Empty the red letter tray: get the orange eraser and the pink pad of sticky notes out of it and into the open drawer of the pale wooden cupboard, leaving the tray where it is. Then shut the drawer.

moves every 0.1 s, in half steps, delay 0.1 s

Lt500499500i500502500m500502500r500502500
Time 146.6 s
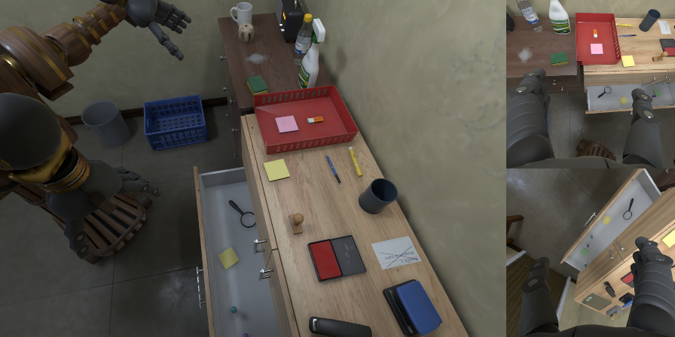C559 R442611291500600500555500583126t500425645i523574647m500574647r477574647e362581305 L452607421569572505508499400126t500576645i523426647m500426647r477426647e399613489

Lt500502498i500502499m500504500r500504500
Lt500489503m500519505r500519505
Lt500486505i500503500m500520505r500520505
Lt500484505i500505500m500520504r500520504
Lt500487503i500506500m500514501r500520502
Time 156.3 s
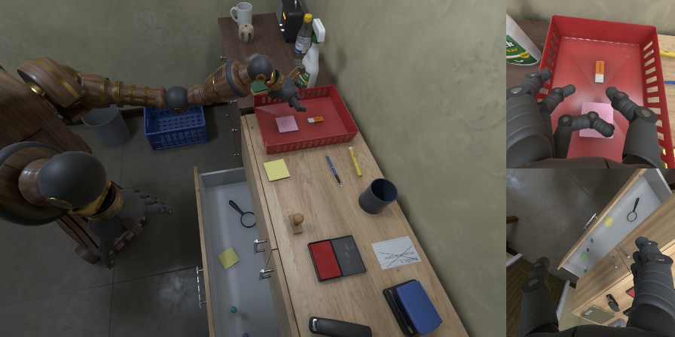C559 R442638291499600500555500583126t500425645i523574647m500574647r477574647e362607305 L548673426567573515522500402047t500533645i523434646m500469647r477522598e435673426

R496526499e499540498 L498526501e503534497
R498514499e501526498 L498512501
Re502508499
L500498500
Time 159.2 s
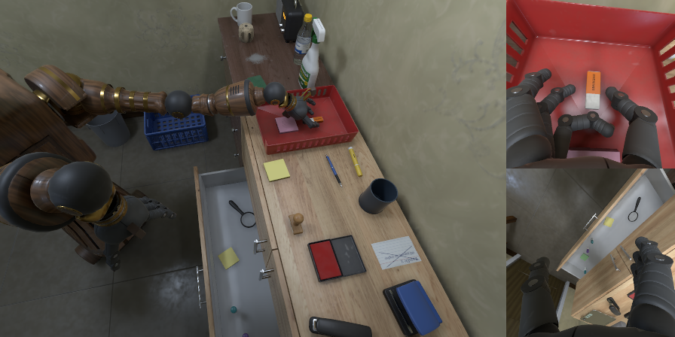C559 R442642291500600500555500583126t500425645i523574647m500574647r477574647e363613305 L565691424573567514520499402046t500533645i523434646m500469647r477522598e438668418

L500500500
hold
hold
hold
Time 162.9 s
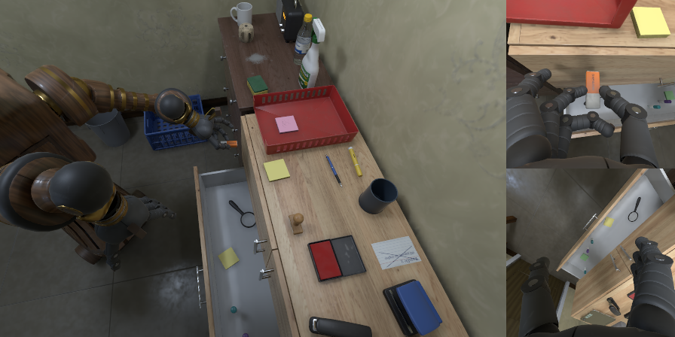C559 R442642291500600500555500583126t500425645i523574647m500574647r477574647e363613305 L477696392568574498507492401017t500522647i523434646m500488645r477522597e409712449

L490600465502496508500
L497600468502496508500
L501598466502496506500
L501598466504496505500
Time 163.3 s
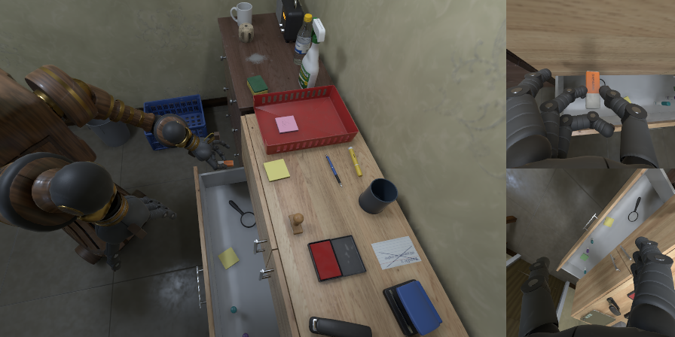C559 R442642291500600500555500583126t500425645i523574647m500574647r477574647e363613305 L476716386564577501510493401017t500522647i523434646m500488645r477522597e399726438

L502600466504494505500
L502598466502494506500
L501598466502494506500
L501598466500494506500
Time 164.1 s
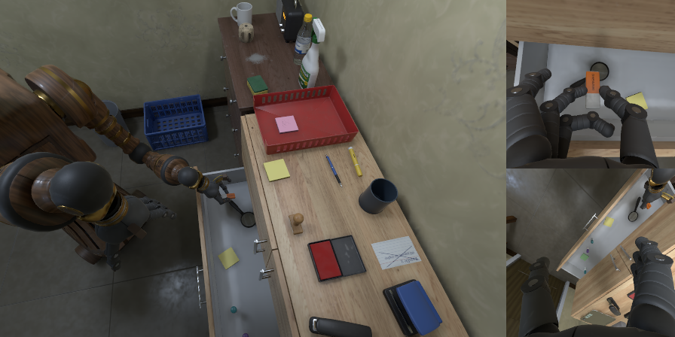C559 R442642291500600500555500583126t500425645i523574647m500574647r477574647e362613305 L476761370554583508519497402017t500522647i523434646m500488645r477522597e378740412

L502596464499494511500
L502596466497494511500
L503596468497494511500
L502594466498496513500
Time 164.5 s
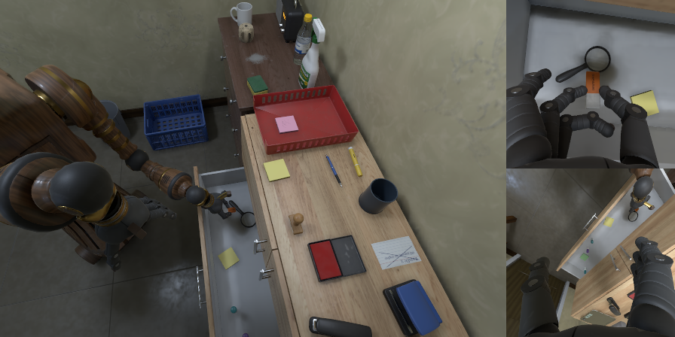C559 R442642291500600500555500583126t500425645i523574647m500574647r477574647e362613305 L477786361546588511524499403017t500522647i523434646m500488645r477522597e379738401

L502582470497496511500
L501568477498496509500
L501552483498496509500
L500534487
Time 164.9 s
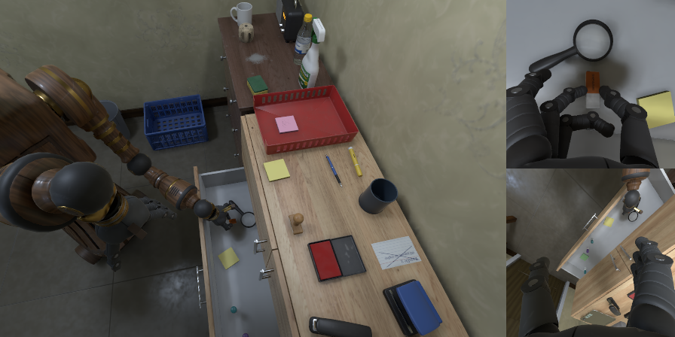C559 R442642291500600500555500583126t500425645i523574647m500574647r477574647e363613305 L477804355538592511528500404017t500522647i523434646m500488645r477522597e385734394

L500518494499500502500
hold
hold
hold
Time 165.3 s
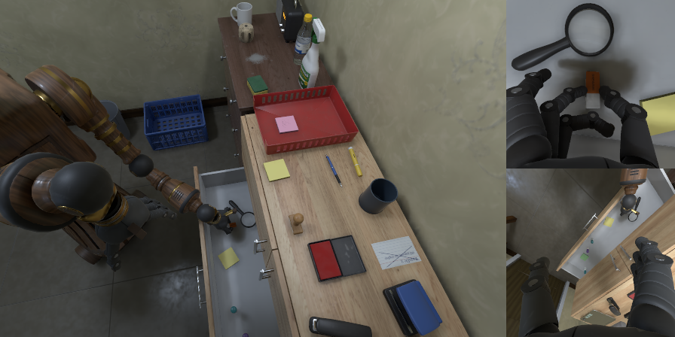C559 R442642291500600500555500583126t500425645i523574647m500574647r477574647e363613305 L477808354536593511528500404017t500522647i523434646m500488645r477522597e386734393

L500500500
L500502500
L500506500
L500508500
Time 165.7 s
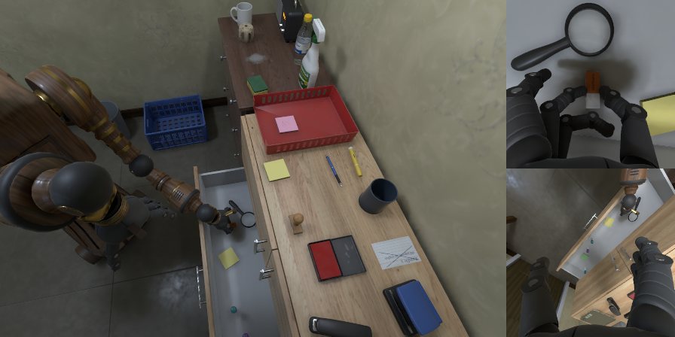C559 R442642291500600500555500583126t500425645i523574647m500574647r477574647e363613305 L477809354536593511528500404017t500522647i523434646m500488645r477522597e386733393

L500510500
L500510500
L500510500
L498510501
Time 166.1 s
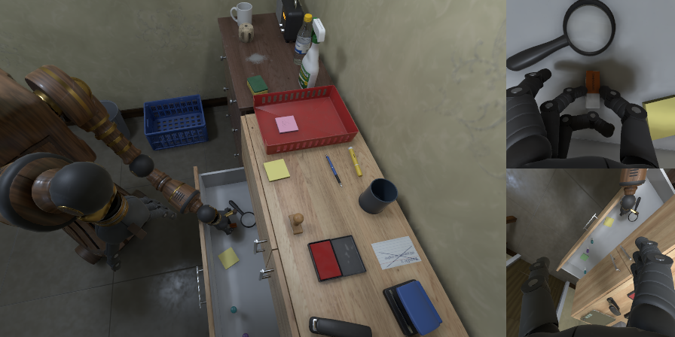C559 R442642291500600500555500583126t500425645i523574647m500574647r477574647e363613305 L477811354536593511528500404017t500522647i523434646m500488645r477522597e387733392

L498510501
L500510500
L500510500
L500510500
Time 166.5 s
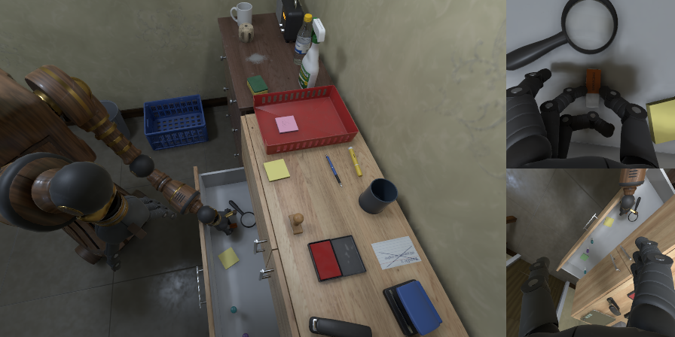C559 R442642291500600500555500583126t500425645i523574647m500574647r477574647e363613305 L477813354536593511528500404017t500522647i523434646m500488645r477522597e387733392

L500498500
hold
hold
hold
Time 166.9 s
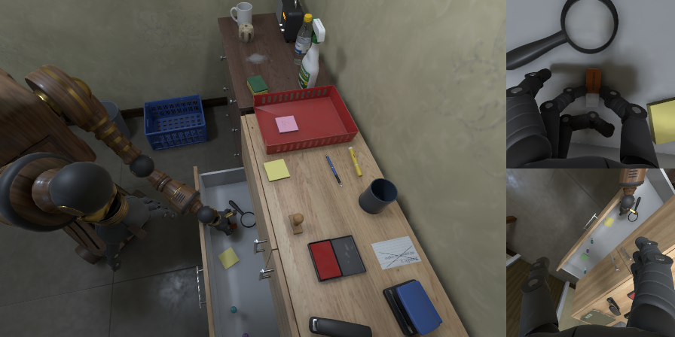C559 R442642291500600500555500583126t500425645i523574647m500574647r477574647e363613305 L477813354536593511528500404017t500522647i523434646m500487645r477522597e387733392

hold
L500500500
Lt500497499m500507497
Lt500521499m500490500
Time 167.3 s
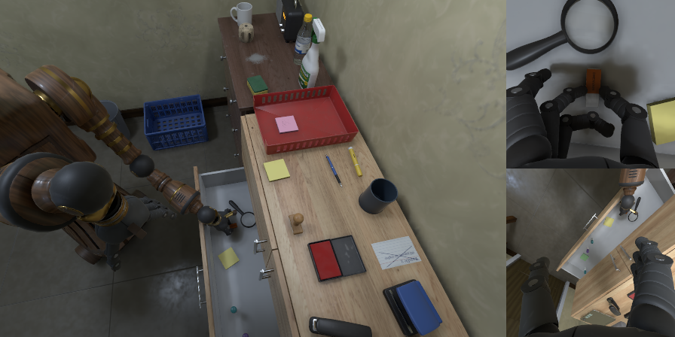C559 R442642291500600500555500583126t500425645i523574647m500574647r477574647e363613305 L477813354536593511528500404017t500522647i523434646m500487645r477522597e388733392

Lt500528501m500484504
Lt500531500m500482504
Lt500528497m500482503
Lt500523495m500482502
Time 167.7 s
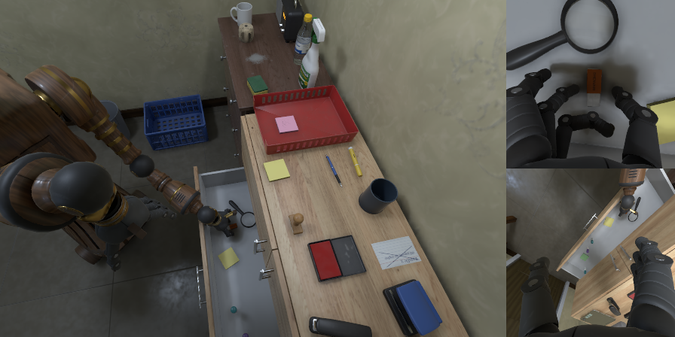C559 R442642291500600500555500583126t500425645i523574647m500574647r477574647e363613305 L477813354536593511528500404062t500551648i523434646m500471648r477522597e388733392

Lt500508497m500482501
Lt500498499m500482500
Lt500493500m500483498
Lm500486497
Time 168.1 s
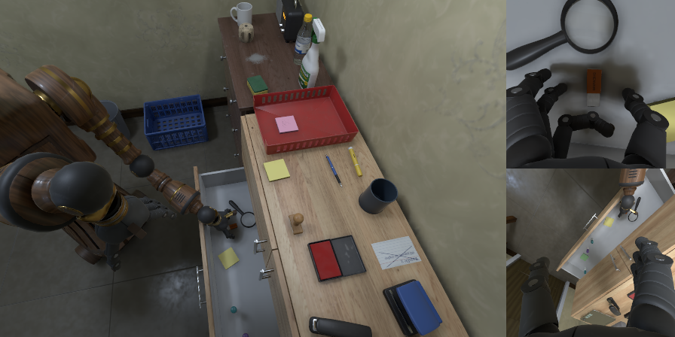C559 R442642291500600500555500583126t500425645i523574647m500574647r477574647e363613305 L477813354536593511528500404089t500557645i523434646m500450649r477522597e388733392

Lt500496500m500489497
Lm500494498
Lt500498500m500498499
hold
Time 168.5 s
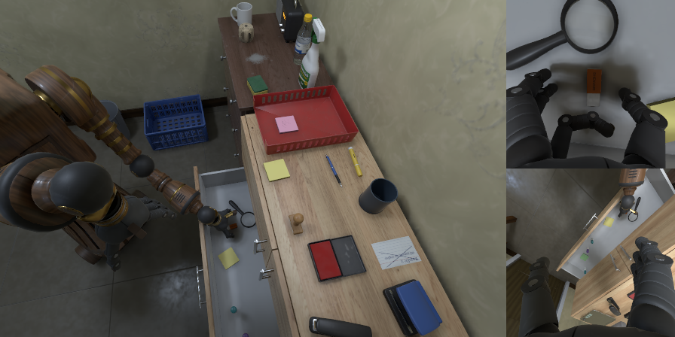C559 R442642291500600500555500583126t500425645i523574647m500574647r477574647e363613305 L477813354536593511528500404095t500554645i523434646m500441646r477522597e388733392

L501490504
L503474512501500496500
L506450521502502491500
L505430530503502489500
L504414534503502489500
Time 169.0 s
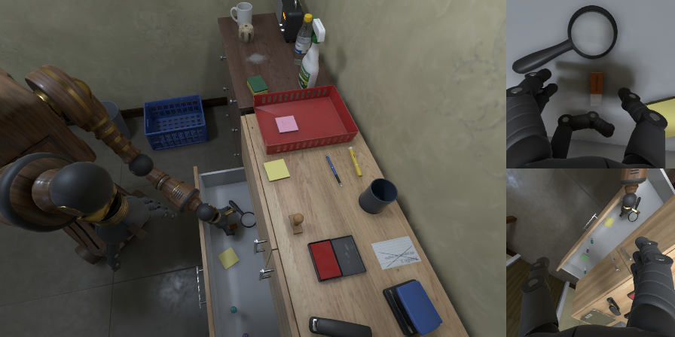C559 R442642291500600500555500583126t500425645i523574647m500574647r477574647e363613305 L478805357540591511527499404094t500553645i523434646m500441646r477522597e383736397

L501404539504504486500
L500400542504504486500
L497400540502504487500
L497400540503504489500
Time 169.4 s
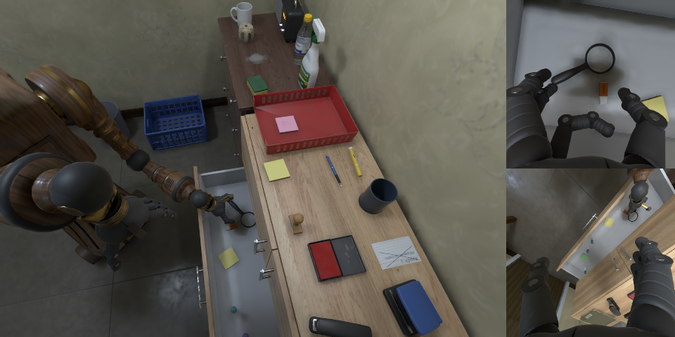C559 R442642291500600500555500583126t500425645i523574647m500574647r477574647e363613305 L479784366549586512524499403094t500553645i523434646m500441646r477522597e377740407

L497400540502502491500
L497398540502502491500
L497400540502504491500
L497400538500504494500
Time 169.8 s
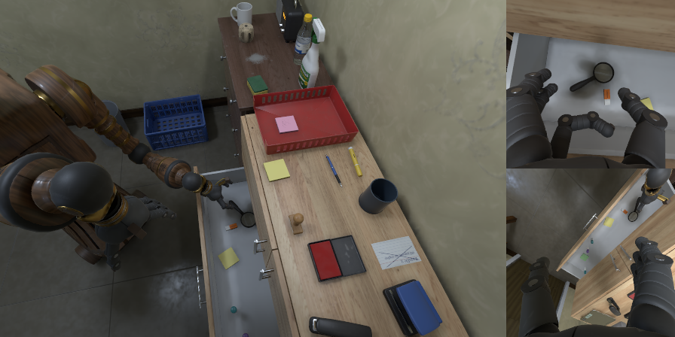C559 R442642291500600500555500583126t500425645i523574647m500574647r477574647e363613305 L478761375556582511522498402094t500553645i523434646m500441646r477522597e379739417

L497400538500502494500
L497400540500502494500
L497398540500504494500
L497398540499504496500
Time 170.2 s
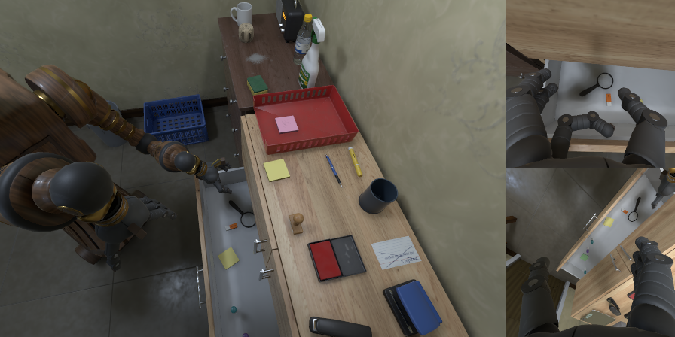C559 R442642291500600500555500583126t500425645i523574647m500574647r477574647e363613305 L477741383560579510520497402094t500553645i523434646m500441646r477522597e385736426

L497400540499502496500
L499398540499502496500
L503398539499502496500
L507398538499502496500
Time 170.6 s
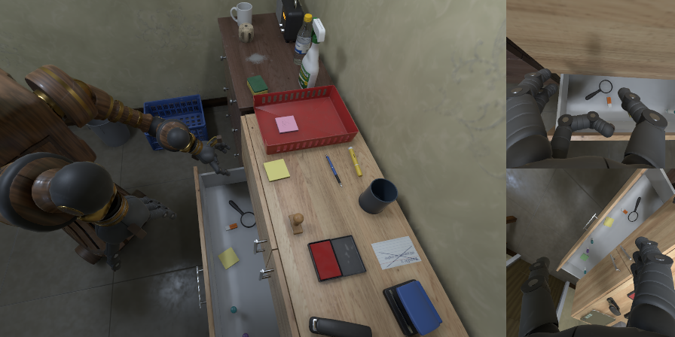C559 R442642291500600500555500583126t500425645i523574647m500574647r477574647e363613305 L477716393564577507517495401094t500553645i523434646m500441646r477522597e402720447

L511398538499502498500
L524402539499502498500
L538408537
L556420535
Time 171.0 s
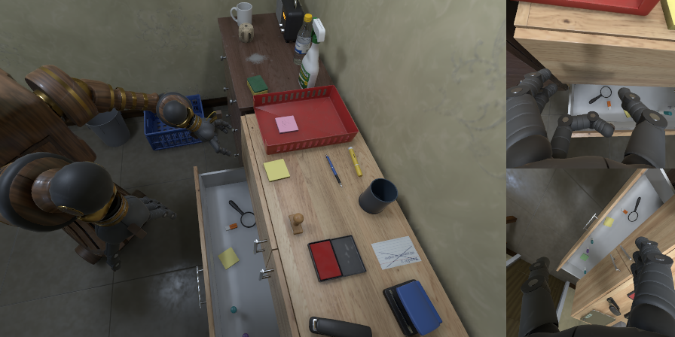C559 R442642291500600500555500583126t500425645i523574647m500574647r477574647e363613305 L481694401566575506515495401094t500553645i523434646m500441646r477522597e413700459

L577434534501500502500
L591452532501500504500
L598466527503500503500
L604478526503498503500
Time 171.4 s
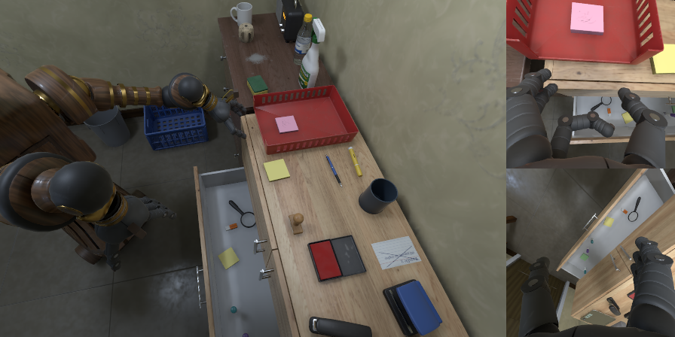C559 R442642291500600500555500583126t500425645i523574647m500574647r477574647e363613305 L499680409564577506515495401094t500553645i523434646m500441646r477522597e422694450

L607490525504496505500
L605502523504496505500
L600514522504496505500
L587526520504496505500
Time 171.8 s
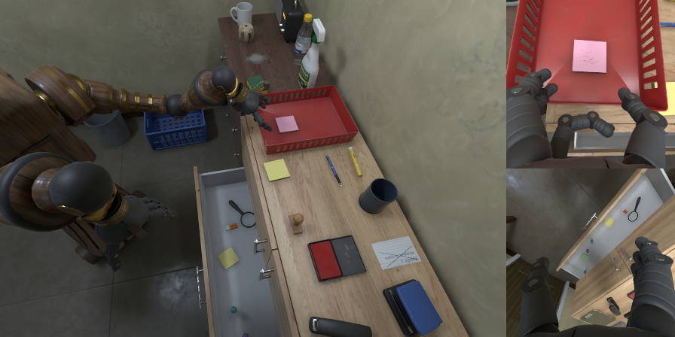C559 R442642291500600500555500583126t500425645i523574647m500574647r477574647e362613305 L519678414560580508517497402094t500553645i523434646m500441646r477522597e428691437

L569534515504496505500
L551532510503496503500
L533526507501498502500
L515516502
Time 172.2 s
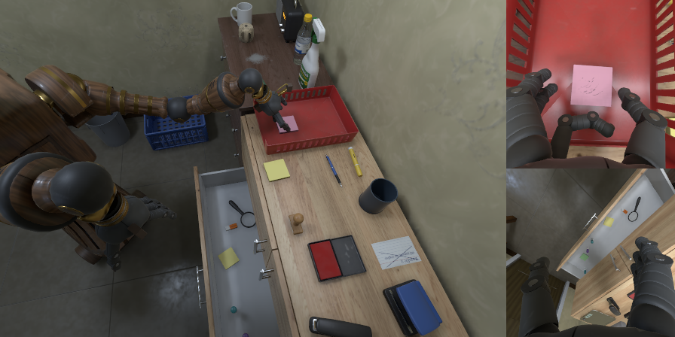C559 R442642291500600500555500583126t500425645i523574647m500574647r477574647e362613305 L535685418555583511520500402094t500553645i523434646m500441646r477522597e433684427

L504506501
hold
hold
hold
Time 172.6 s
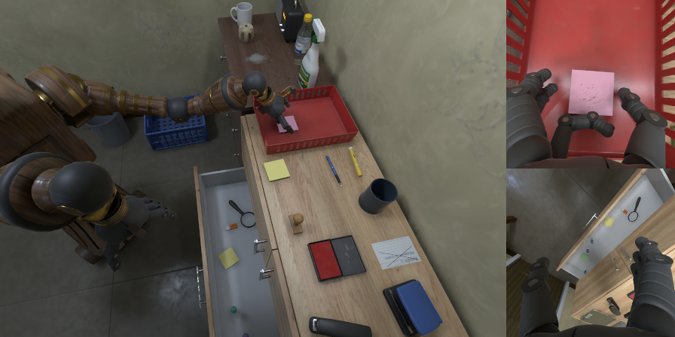C559 R442642291500600500555500583126t500425645i523574647m500574647r477574647e362613305 L537687418555583511520500402094t500553645i523434646m500441646r477522597e434684426

L500502500
L498506501
L498508499
L499508498
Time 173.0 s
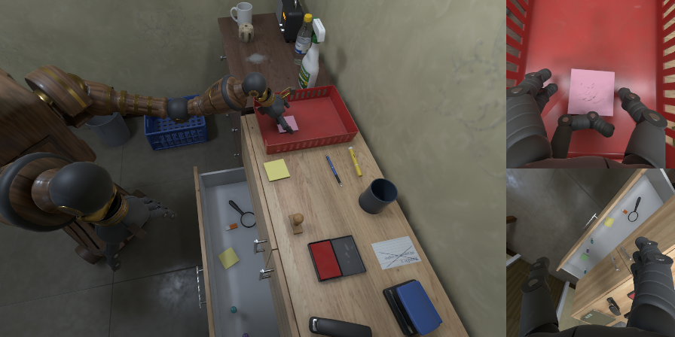C559 R442642291500600500555500583126t500425645i523574647m500574647r477574647e363613305 L537688418555583511520500402094t500553645i523434646m500441646r477522597e433684426

L499510498
L498512501
L498510501
L500508500
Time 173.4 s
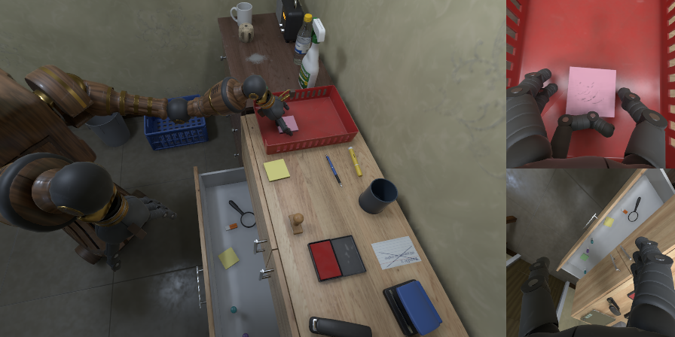C559 R442642291500600500555500583126t500425645i523574647m500574647r477574647e363613305 L537690418555583511520500402094t500553645i523434646m500441646r477522597e433686427

L500510500m500500501
L500500500
Lt500501501
Lm500500501
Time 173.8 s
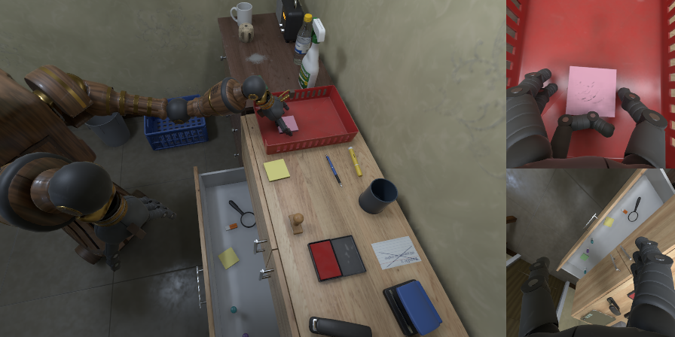C559 R442642291500600500555500583126t500425645i523574647m500574647r477574647e363613305 L537690418555583511520500402095t500553645i523434646m500440647r477522597e433686427

L500500500t500500501m500501501
hold
Lt500499500m500501500
Lt500499499m500501499
Lm500499498
Lt500501499m500498498
Lt500502499
Lt500503499m500499500
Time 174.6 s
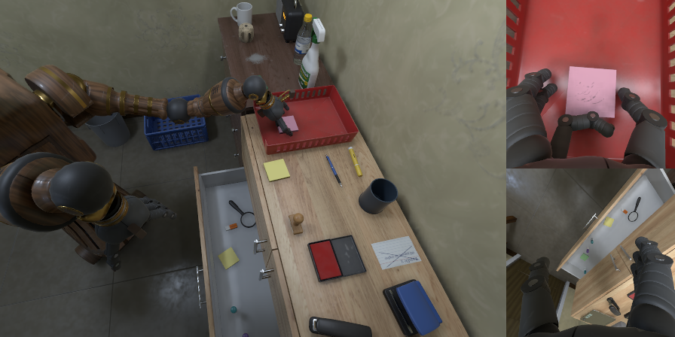C559 R442642291500600500555500583126t500425645i523574647m500574647r477574647e363613305 L537690418555583511520500402096t500553645i523434646m500440646r477522597e433686427

L500500500t500504500m500501501
Lt500502500
Lt500485501m500499501
Lt500480500m500510501
Lt500480500m500512501
